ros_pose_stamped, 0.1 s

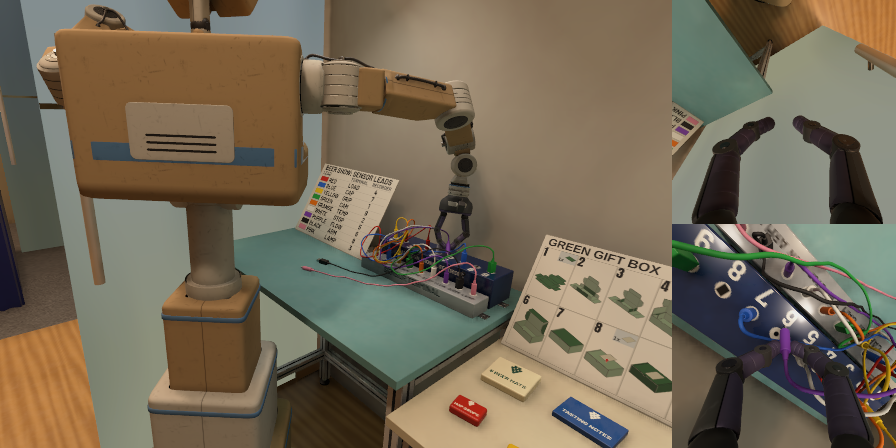R 273 -614 961, -12 9 -99, 16 98 7, 6, tips 0 -11 146, 0 12 147. L 341 198 1130, 33 10 -94, -27 96 1, 20, tips 0 18 146, 0 -18 147. Base. Camera -833 -297 1352, 96 2 -29, 3 -100 3
right_pose: {position: {x: 0.2729, y: -0.6141, z: 0.9609}, orientation: {x: -0.078, y: -0.994, z: -0.041, w: 0.064}}
right_gripper: {position: 0.0062}
right_thumb: {thumb_x: 0.0000, thumb_y: -0.0105, thumb_z: 0.1456}
right_index: {index_x: 0.0000, index_y: 0.0122, index_z: 0.1466}
left_pose: {position: {x: 0.3414, y: 0.1982, z: 1.1304}, orientation: {x: -0.133, y: 0.976, z: 0.027, w: 0.171}}
left_gripper: {position: 0.0204}
left_thumb: {thumb_x: 0.0000, thumb_y: 0.0185, thumb_z: 0.1462}
left_index: {index_x: 0.0000, index_y: -0.0185, index_z: 0.1467}
base: {forward: 0.0000, left: 0.0000, turn_left: 0.000}

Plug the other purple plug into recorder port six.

right_pose: {position: {x: 0.2719, y: -0.6141, z: 0.9637}, orientation: {x: -0.133, y: -0.991, z: -0.032, w: 0.001}}
right_gripper: {position: 0.0000}
right_thumb: {thumb_x: 0.0000, thumb_y: 0.0052, thumb_z: 0.1379}
right_index: {index_x: 0.0000, index_y: -0.0127, index_z: 0.1337}
left_pose: {position: {x: 0.3415, y: 0.1983, z: 1.1303}, orientation: {x: -0.134, y: 0.976, z: 0.027, w: 0.171}}
left_gripper: {position: 0.0206}
left_thumb: {thumb_x: 0.0000, thumb_y: 0.0193, thumb_z: 0.1462}
left_index: {index_x: 0.0000, index_y: -0.0188, index_z: 0.1460}
